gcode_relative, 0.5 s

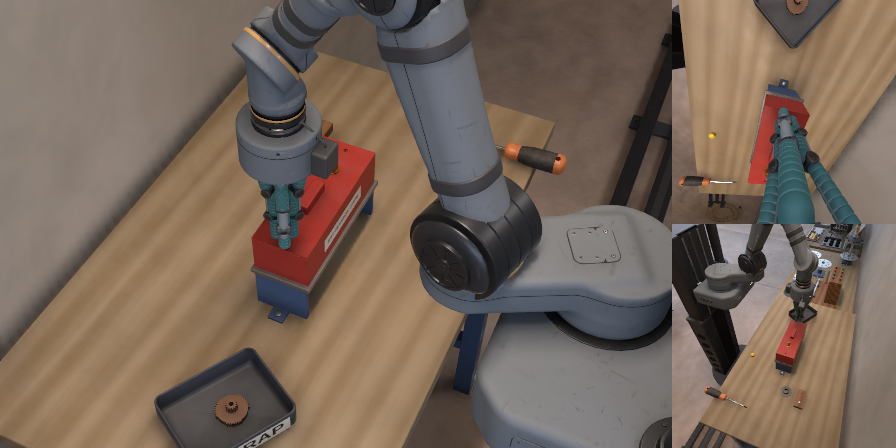R 465 -2 159, 0 0 -100, 54 84 0, 8. Base. Camera 70 694 1059, 28 -61 -74, -91 -42 0

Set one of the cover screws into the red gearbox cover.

G91 G1 X4.1 Y-7.1 Z-5.0 A0.0 B0.0 C0.0 S5.3
